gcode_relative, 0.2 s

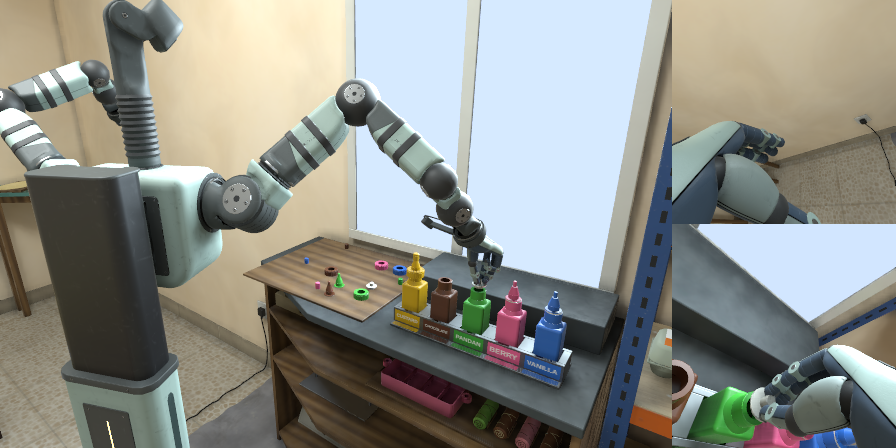R 225 -676 170, 0 0 -100, 66 -75 0, 5, tips 13 30 105, 20 49 107, 5 46 106, -9 35 51. L 441 330 394, 0 0 -100, -99 -17 0, 81, tips 13 10 103, 18 -89 104, 3 -89 105, -11 -90 102. Base. Camera -691 -614 593, 91 26 -32, 27 -96 -2

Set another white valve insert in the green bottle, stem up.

T1 G91 G1 X0.1 Y0.0 Z-4.8 A0.0 B0.0 C0.0 S0.0
